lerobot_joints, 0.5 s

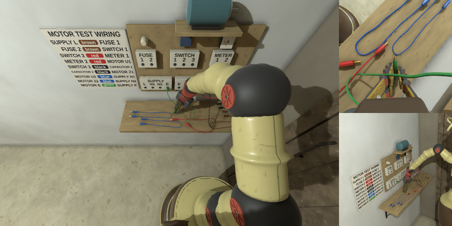R joints -6 3 37 95 20 32 -143, 597 111 24, 21 21 -96, 70 65 29, 11. Torso joints 120. Base. Camera 49 189 742, 59 -3 -81, -4 -100 0
{"j1.pos": -5.9, "j2.pos": 3.1, "j3.pos": 37.5, "j4.pos": 94.9, "j5.pos": 20.0, "j6.pos": 32.5, "j7.pos": -143.1, "grip.pos": 9, "t1.pos": 120.1, "forward.pos": 0.0, "left.pos": 0.0, "turn_left.pos": 0.0}

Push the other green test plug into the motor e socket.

{"j1.pos": -3.1, "j2.pos": -0.5, "j3.pos": 34.0, "j4.pos": 97.6, "j5.pos": 16.1, "j6.pos": 35.5, "j7.pos": -123.3, "grip.pos": 0, "t1.pos": 120.2, "forward.pos": 0.0, "left.pos": 0.0, "turn_left.pos": 0.0}
